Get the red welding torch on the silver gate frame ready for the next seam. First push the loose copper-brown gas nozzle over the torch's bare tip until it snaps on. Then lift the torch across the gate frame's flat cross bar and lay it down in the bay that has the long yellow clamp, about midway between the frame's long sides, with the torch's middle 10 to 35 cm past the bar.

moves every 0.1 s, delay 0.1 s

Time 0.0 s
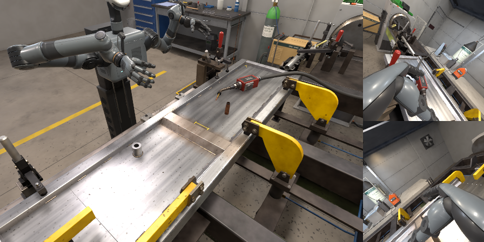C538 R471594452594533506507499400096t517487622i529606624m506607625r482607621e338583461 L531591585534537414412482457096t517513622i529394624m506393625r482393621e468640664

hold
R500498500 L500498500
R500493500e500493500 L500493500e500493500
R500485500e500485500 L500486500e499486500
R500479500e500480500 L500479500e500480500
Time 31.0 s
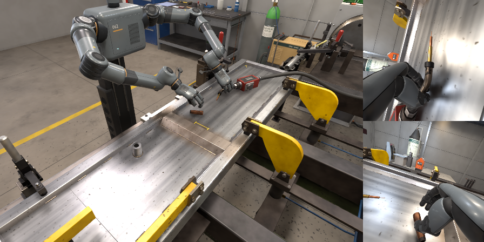C538 R523654485544589512562479424035t517521624i526572625m506572625r487540566e415588450 L572665539538588528454493588003t517465623i524448624m506443625r486441621e521579623

R498503502506522499500e513514511
R498503501506523499500
R498502501506523498500 Lt502484495m500512494r501506497
R498503501506523499500e513515515
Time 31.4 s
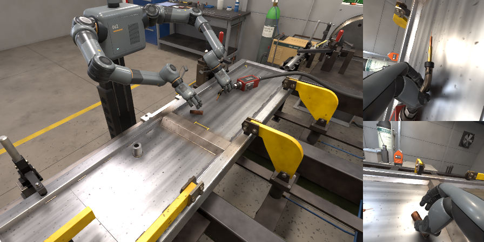C538 R522655485548588505533487406035t517521624i526572625m506572625r487540566e420595455 L572665539538588528454493588003t517465623i524448624m506443625r486442621e521579623

R498504501506522499500
R498503501506521499500
R497504502505519499500
R498502501504516499500e510508513
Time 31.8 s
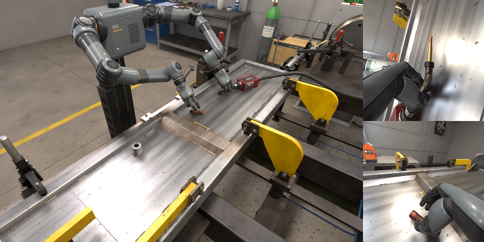C538 R522657485550587497501496400035t517521624i526572625m506572625r487540566e425601461 L572665539538588528454492588002t517465623i524448624m506443625r486442620e521579623

R498502501503511499500
R499500500502507499500
hold
R499499500
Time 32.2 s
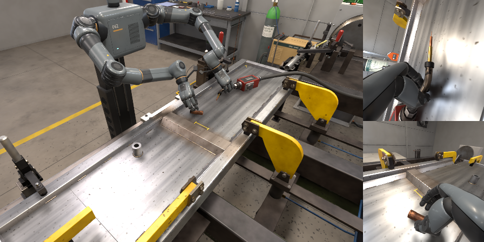C538 R521658485550586493486500401035t517521624i526572625m506572625r487540566e427602464 L572665539538588528454493588002t517465623i524448624m506443625r486442620e521578623

hold
hold
R499501501499501501500
R499503500498502502500
R499505500496502504500
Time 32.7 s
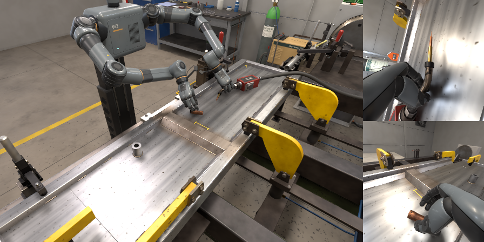C538 R521658485549587492485499401035t517521624i526572625m506572625r487540566e428603465 L572665539538588528454492588002t517465623i524448624m506444625r486442620e521578623

R499507500495503505500
R499509501495504505500
R499511501496504505500
R499511500
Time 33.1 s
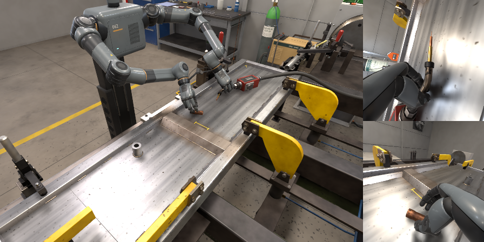C538 R521662485542589484481491402035t517521624i526572625m506572625r487540566e432604470 L572665539538588528454493588002t517465623i524448624m506444625r486442620e521578623

R499509500499501501500
R499508500
R499506500
R499503500
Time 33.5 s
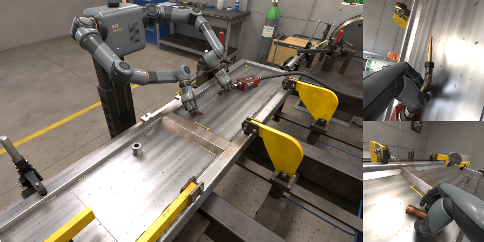C538 R521666485540590482479490403035t517521624i526572625m506572625r487540566e432606472 L572665539538588528454492588002t517465623i524448624m506444625r486442620e521578623

hold
R499502499t499500500
Lt502484494m500511494r500505498
Rt499502500i500497500m500497500
Rt499505500i500495500m500495500
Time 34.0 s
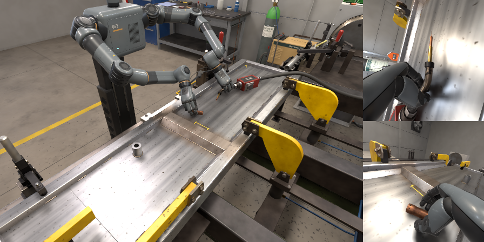C538 R521666485540590482479490403034t517521624i526572625m506572625r487540566e432606472 L572665539538588528454493588002t517465623i524448624m506443624r486441620e521579623

Rm500495500
Rt499505500i500495500m500495500
Rt499504500i500495500m500495500
Rt500504500i500495500m500495500
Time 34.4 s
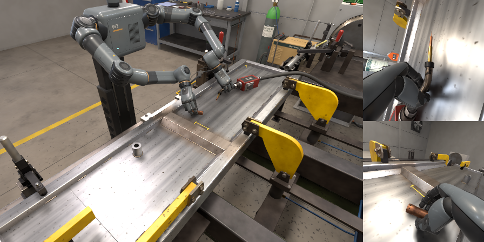C538 R521666485540590482479490403024t517526624i525566625m506567625r487540566e432606472 L572665539538588528454493588002t517465623i524448624m506443624r486441620e521579623

Rt500504500i500495500m500495500
Rt500504500i500495500m500495500
Rt500499500i500499500m500495500
Rt500499500m500495500
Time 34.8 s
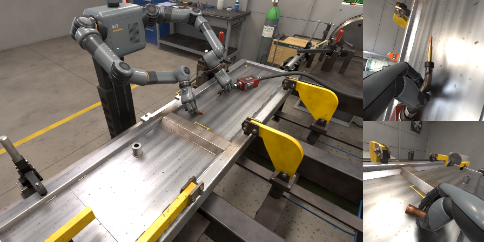C538 R521666484540590481479489403017t517528624i525562625m506562625r487540566e432606472 L572665539538588528454493588002t517465623i524448624m506443624r486441620e521579623

Rm500494500
Rt500502500i500498500m500499500
Rt501510498i500495499m500497498r500500499
Rt501517496i499492498m500494497r500500497
Rt502520494i499490497m500491496
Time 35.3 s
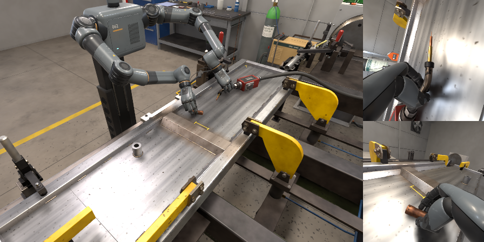C538 R521666484540590481479489403014t517530624i525561625m506561624r487541565e432606472 L572665539538588528454493588002t517465623i524448624m506443624r486441620e521579623

Rt502518494i499490496r500500497
Rt502518494i499489496m500490496r500500497
hold
Rr500500497
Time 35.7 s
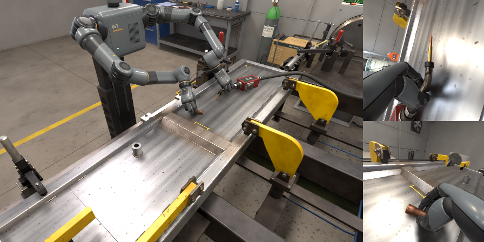C538 R521666484540590481479489403013t517531623i525561625m506561624r487541559e432606472 L572665539538588528454493588002t517465623i524448624m506443624r486441620e521579623

hold
Rr500500497
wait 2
Rr500501499
hold
R499498501501499501500e502495497
R500494501501498501500r500501499
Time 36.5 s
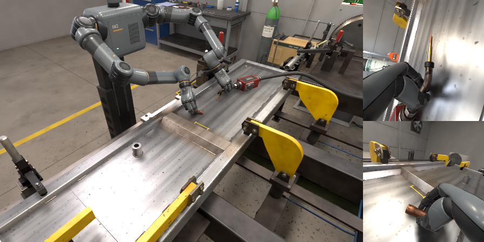C538 R521666485539590482480490403013t517531623i525561625m506561625r487541558e433605472 L572665539538588528454493588002t517465623i524448624m506443624r486441620e521579623

R503490500500494500500t501515495i499491497m500492497
R504490501501490500500t501512496i499493498m500493497r500501499
R506492501501487500500
R508494501501484501500
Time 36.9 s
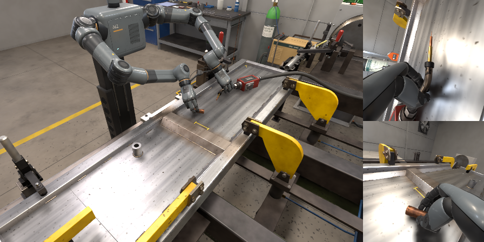C538 R523662485541590488493490401013t517531623i525559624m506561625r486543556e431602468 L572665539538588528454493588002t517465623i524448624m506444624r486441620e521579623

R509496501501483501500t501514496m500492497
R510498501502482500500t501516496i499493498e494489488
R510499501502482500500t501518494i499492497m500491496e496488489
R510498501501482501500m500490496
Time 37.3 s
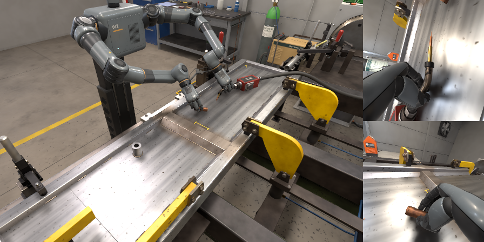C538 R528662486542591501519492402012t517531623i525559624m506561625r486543556e429597463 L572665539538588528454493588002t517465623i524448624m506444624r486442620e521579623

R510498501501482501500t502518494
R510498501502482500500
R510499501502482500500
R510499501501482500500
